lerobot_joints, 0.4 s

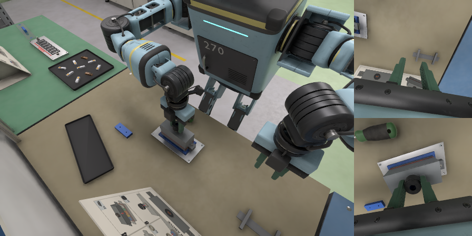R joints 108 10 -92 97 86 -88 -89, 427 23 951, 1 -1 -100, 7 100 -1, 32. L joints 131 62 -98 109 102 -96 -134, 450 329 1072, 0 0 -100, 1 100 0, 33. Torso joints 452. Base. Camera 731 288 1504, -47 -41 -78, -65 76 -1
{"right_j1.pos": 108.3, "right_j2.pos": 9.9, "right_j3.pos": -92.0, "right_j4.pos": 97.2, "right_j5.pos": 86.4, "right_j6.pos": -88.4, "right_j7.pos": -88.5, "right_grip.pos": 29, "left_j1.pos": 130.6, "left_j2.pos": 62.1, "left_j3.pos": -98.5, "left_j4.pos": 109.3, "left_j5.pos": 101.6, "left_j6.pos": -95.7, "left_j7.pos": -133.8, "left_grip.pos": 30, "t1.pos": 452.2, "forward.pos": 0.0, "left.pos": 0.0, "turn_left.pos": 0.0}

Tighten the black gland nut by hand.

{"right_j1.pos": 107.4, "right_j2.pos": 9.9, "right_j3.pos": -91.2, "right_j4.pos": 97.3, "right_j5.pos": 85.6, "right_j6.pos": -89.3, "right_j7.pos": -33.7, "right_grip.pos": 0, "left_j1.pos": 130.6, "left_j2.pos": 62.1, "left_j3.pos": -98.4, "left_j4.pos": 109.3, "left_j5.pos": 101.6, "left_j6.pos": -95.7, "left_j7.pos": -133.8, "left_grip.pos": 30, "t1.pos": 451.9, "forward.pos": 0.2, "left.pos": 0.0, "turn_left.pos": 0.0}
